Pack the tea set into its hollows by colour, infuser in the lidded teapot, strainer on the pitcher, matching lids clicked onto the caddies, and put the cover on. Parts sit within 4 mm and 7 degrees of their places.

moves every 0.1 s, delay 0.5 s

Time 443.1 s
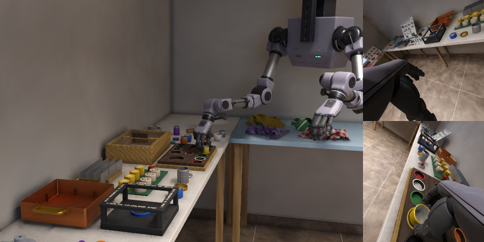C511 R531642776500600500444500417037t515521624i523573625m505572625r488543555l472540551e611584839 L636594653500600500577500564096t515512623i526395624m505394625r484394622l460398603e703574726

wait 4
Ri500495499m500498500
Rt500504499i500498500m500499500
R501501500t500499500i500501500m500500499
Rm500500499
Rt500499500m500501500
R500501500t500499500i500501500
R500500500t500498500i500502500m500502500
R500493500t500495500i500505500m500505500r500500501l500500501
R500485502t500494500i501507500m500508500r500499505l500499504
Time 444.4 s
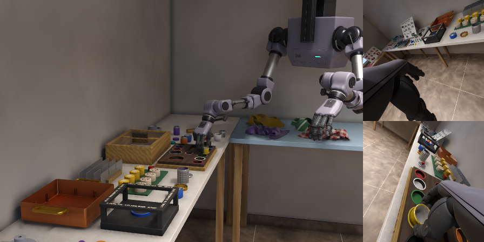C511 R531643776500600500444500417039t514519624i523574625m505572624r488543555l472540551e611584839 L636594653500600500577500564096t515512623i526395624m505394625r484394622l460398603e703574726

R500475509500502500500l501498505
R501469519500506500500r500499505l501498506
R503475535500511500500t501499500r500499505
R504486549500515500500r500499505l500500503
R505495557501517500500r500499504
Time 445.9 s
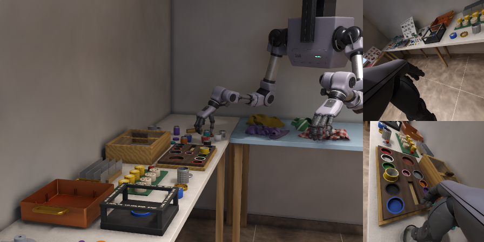C511 R536630829500600500409500458054t515512624i524582625m505581625r489540566l473538559e625591882 L636594653500600500577500564096t515512623i526395624m505394625r484394622l460398603e703574726

R505503556500517500500
R504506552501516500500
R503510548501515500500
R503512532500510500500
R502512516500505500500
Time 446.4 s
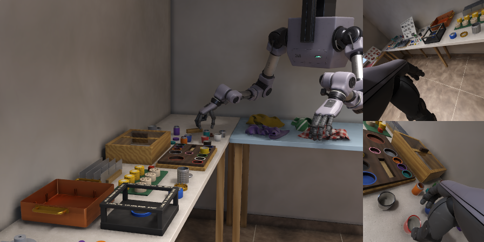C511 R538631856500600499401500485054t515512624i524582625m505581625r489540566l473538559e626579912 L636594653500600500577500564096t515512623i526395624m505394625r484394622l460398603e703574726

R500508505
R500504501
hold
hold
R500509500t500502500i500498500m500499501
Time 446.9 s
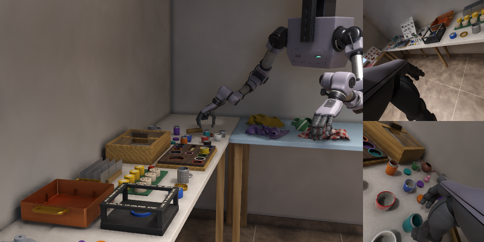C511 R539635876500600500400500506054t515512624i524582625m505581625r489540566l473538559e625567926 L636594653500600500577500564096t515512623i526395624m505394625r484394622l460398603e703574726

R500519500t500505500i500495500m500495501
R501522499t500509500i499492500m500492500
R501517500t500511500i499490500m500490500
R499509500t500511500i499489500m500489500
Rt500510500i499489500m500489500
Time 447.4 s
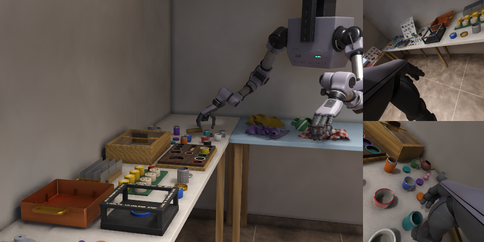C511 R539637876500600500400500506054t515513624i524581625m505581625r489540566l473538559e626568925 L636594653500600500577500564096t515512623i526395624m505394625r484394622l460398603e703574726

R500500500t500500499i500499499m500499499
Rt501506498i500498499m500499498r500500499l500500499
Rt501512497i500497498m500498498r500500497l500500497
hold
R500499500i500494499m500495499r500500497l500500498
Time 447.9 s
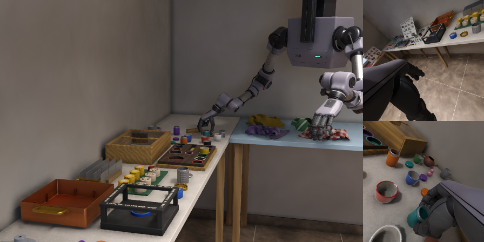C511 R539644876500600500400500506032t515521625i522569626m505568626r489540566l473538559e629573920 L636594653500600500577500564096t515512623i526395624m505394625r484394622l460398603e703574726

R500493500r500500497l500500498
R500485499l500500498
R497473497500501500500r500500497l500500498
R494464492500502499500
R485466478500505500500r500501497l500501498
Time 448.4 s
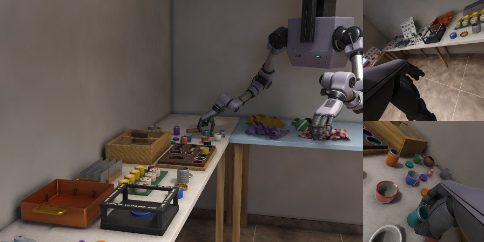C511 R539644876500600500400500506032t515523624i523571625m505570625r489540563l473538556e629573920 L636594653500600500577500564096t515512623i526395624m505394625r484394622l460398603e703574726

R477475464500509500500
R474485453500511500500
R472489452500511500500t502510498r500501498l500501498
R471492453500511500500
R471493453500512500500
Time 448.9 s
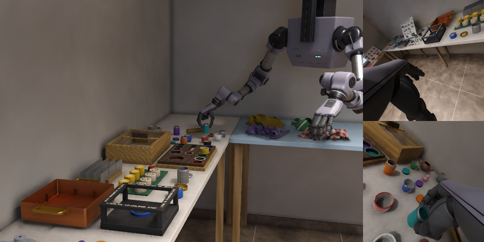C511 R537631872500600500400500510032t515523624i523570625m505569625r488541558l473538554e623569923 L636594653500600500577500564096t515512623i526395624m505394625r484394622l460398603e703574726

R472493451500512500500
R472493452501511500500
R472494453501511500500
R471495452500511500500
R471498451500512501500
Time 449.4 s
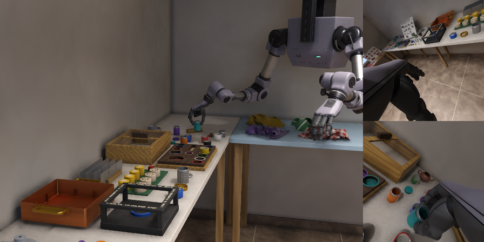C511 R522625848500600499405500530032t516523624i523570625m505569625r488542556l472540551e615588884 L636594653500600500577500564096t515512623i526395624m505394625r484394622l460398603e703574726

R473505455500511501500
R481520469500507500500
R491533486500504500500
R498533497
R501524500t500510498r500501500l500501500
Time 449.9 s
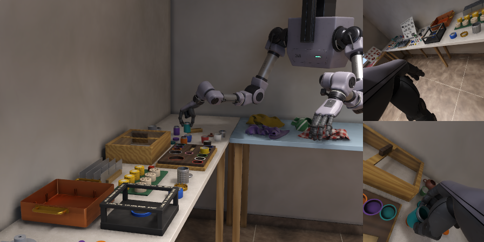C511 R507622823500600500413501549032t516523624i523570625m505569625r488542556l472540551e601583849 L636594653500600500577500564096t515512623i526395624m505394625r484394622l460398603e703574726

R500512501
hold
hold
hold
hold
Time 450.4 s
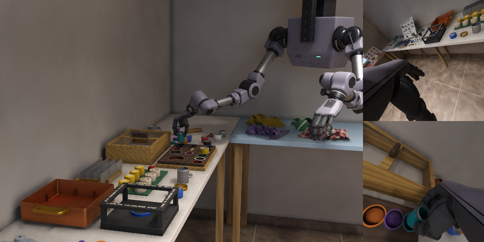C511 R502635814501600500417500556032t516523624i523570625m505569625r488542556l472540551e595576838 L636594653500600500577500564096t515512623i526395624m505394625r484394622l460398603e703574726

hold
R500502500
R500504500
R501505500
R501505500
R500506500
R500506500
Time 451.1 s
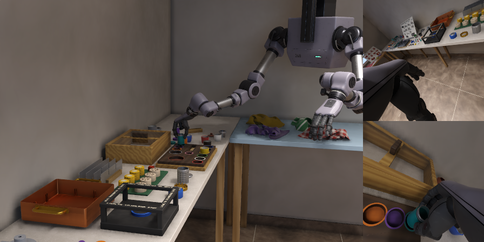C511 R502636814500600500417500555032t515523624i523570625m505569625r488543556l472540551e595576838 L636594653500600500577500564096t515512623i526395624m505394625r484394622l460398603e703574726

R500506500
R500506501
R500505500
hold
R500501500
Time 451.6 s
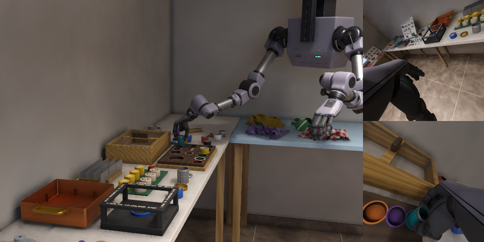C511 R502639814500600500417500556032t515523624i523570625m505569625r488543556l472540551e594575837 L636594653500600500577500564096t515512623i526395624m505394625r484394622l460398603e703574726

hold
hold
Rt501506499i500497499m500497499
R500500500t500501500i500499500m500499500
Rt500499500i500501500m500501500
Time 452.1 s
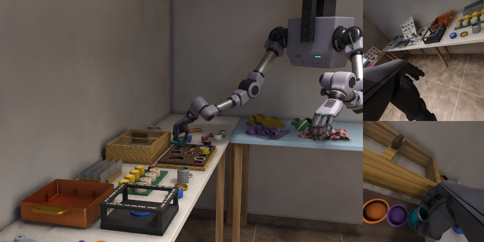C511 R502641814500600500417500556032t515523624i523570625m505569625r488543556l472540551e594575837 L636594653500600500577500564096t515512623i526395624m505394625r484394622l460398603e703574726

hold
Ri500501500m500501500
R500499500t500499500i500502500m500502500
R500493500t500496500i500504500m500504500
R500485501t500494500i501506500m500506500r500498504l500498503
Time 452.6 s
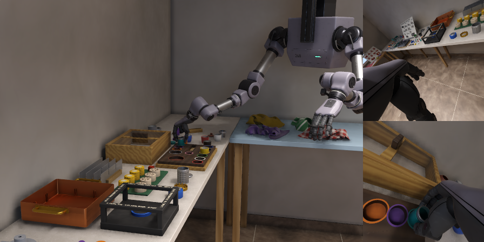C511 R502641814500600500417500556035t515521624i523571625m505570625r488543556l472540551e594575837 L636594653500600500577500564096t515512623i526395624m505394625r484394622l460398603e703574726

R501473505t500496500i500504500m500505500r500497506l501498505
R502465512500502500500r500497507l501498506
R505473529500505500500r500499506l500499505
R508487545500507500500r500500504
R511499556500509500500l500500502
R511504557500509500500r500500501
